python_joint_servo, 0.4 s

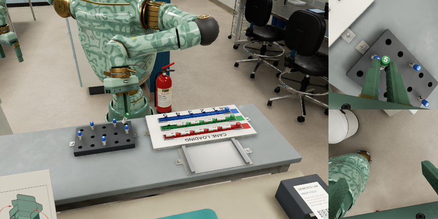R joints 14 124 -26 130 -91 64 -171, 319 -431 966, 0 0 -100, 0 -100 0, 110. L joints 109 58 -107 122 99 -101 -14, 485 292 953, 32 21 -92, 89 -40 22, 11. Torso joints 291. Base. Camera 1077 692 1457, -75 -32 -57, -39 92 0
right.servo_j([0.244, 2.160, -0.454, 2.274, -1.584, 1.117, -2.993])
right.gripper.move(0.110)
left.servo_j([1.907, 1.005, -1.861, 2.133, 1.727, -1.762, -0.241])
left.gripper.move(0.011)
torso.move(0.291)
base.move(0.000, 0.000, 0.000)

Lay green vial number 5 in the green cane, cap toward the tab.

right.servo_j([0.244, 2.160, -0.454, 2.274, -1.585, 1.117, -2.992])
left.servo_j([1.880, 1.262, -1.796, 2.152, 1.793, -1.579, -0.331])
left.gripper.move(0.000)
